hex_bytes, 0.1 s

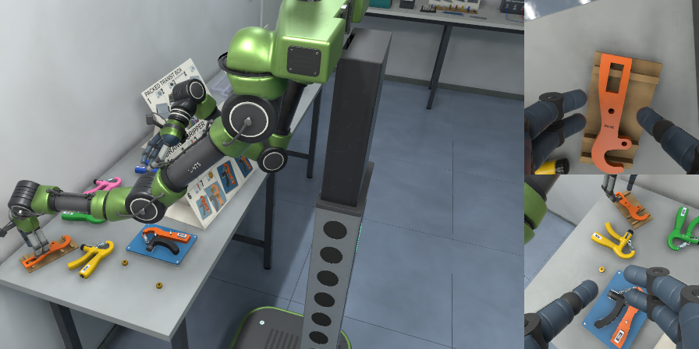R -305 726 1086, -59 76 -27, -33 7 94, 22, tips 0 -20 146, 12 19 147, -12 19 147. L -657 975 992, 0 100 0, -78 0 63, 43, tips 0 30 145, 12 -29 146, -12 -29 146. Base. Camera 1035, 1 57 82, 100 -3 0

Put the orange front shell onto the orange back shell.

800800800800800800D2A8008008008008008008008008008037FD85E800800800B108007F080080080080080080D800800800800
